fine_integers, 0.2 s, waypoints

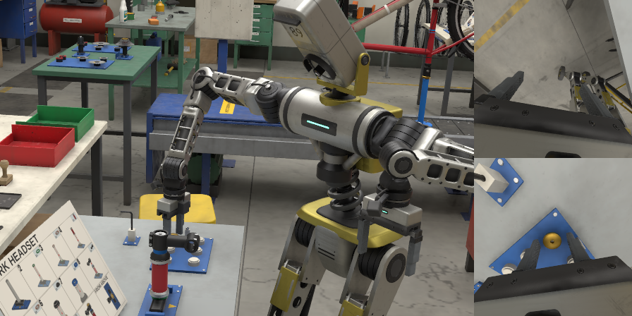R 220 -449 754, 0 0 -100, -94 -33 0, 53. L 300 380 1031, 0 0 -100, 0 -100 0, 110. Base. Camera 1401 1160 1662, -63 -71 -31, -76 65 5
22036,-44865,75378,25646,-18142,-31,5262,29963,38014,103148,-31416,-5,-6,11000,0,0,0

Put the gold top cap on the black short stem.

22052,-44866,75404,25647,-18144,-24,1486,29965,38011,103147,-31416,-6,-5,11000,9,0,-2
